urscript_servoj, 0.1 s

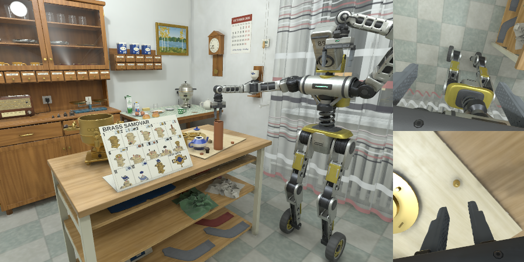R joints 53 75 -48 60 80 -91 88, 396 -616 147, 0 0 -100, -96 29 0, 28. L joints 158 33 -112 94 146 -107 57, 307 148 528, 0 0 -100, 0 -100 0, 110. Torso joints 467. Base. Camera 1572 691 524, -57 -77 -27, -80 60 -1
servoj([0.9270, 1.3158, -0.8449, 1.0517, 1.3922, -1.5815, 1.5439]) # right
rq_move(190) # right
servoj([2.7637, 0.5817, -1.9531, 1.6328, 2.5521, -1.8627, 1.0034]) # left
rq_move(0) # left
set_torso([0.467])
set_base([0.000, 0.000, 0.0000])

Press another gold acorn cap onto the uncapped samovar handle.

servoj([0.8565, 1.2805, -0.8554, 0.9915, 1.4019, -1.4857, 1.5126]) # right
